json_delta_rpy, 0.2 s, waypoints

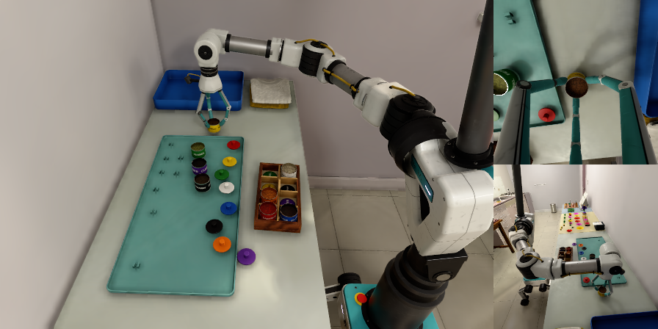R 642 -542 40, 0 0 -100, -65 -76 0, 42, tips 0 -25 199, 24 15 199, -25 15 199. Base. Camera 482 488 753, 2 -74 -67, -100 -3 0

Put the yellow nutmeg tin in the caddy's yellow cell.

{"arm": {"position": {"x": -0.9, "y": 0.3, "z": 10.2}, "grip": 0.15, "thumb": {"thumb_x": 0.0, "thumb_y": 18.9, "thumb_z": -5.4}, "index": {"index_x": -24.2, "index_y": -14.6, "index_z": -8.9}, "middle": {"middle_x": 24.2, "middle_y": -14.5, "middle_z": -8.6}}, "base": {"forward": 0.0, "left": -0.1, "turn_left": 0.0}}
